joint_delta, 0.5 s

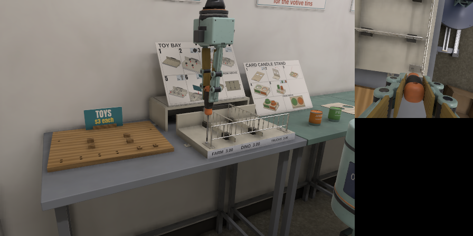R joints 34 20 120 0 40 146, 527 -335 219, 0 0 -100, 0 100 0, 31. Torso joints 126. Base. Camera 1001 391 411, -41 -86 -31, -90 43 0

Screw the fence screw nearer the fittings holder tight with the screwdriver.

R503501499500500028491
